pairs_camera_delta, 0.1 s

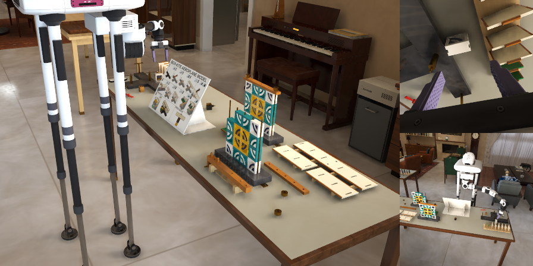R -260 -485 2745, 7 97 23, 93 -15 34, 73. Base. Camera 883, 2 -90 -43

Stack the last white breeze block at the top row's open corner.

position x=+0 y=+0 z=+0 | base forward=+0 left=+26 turn_left=+0.0
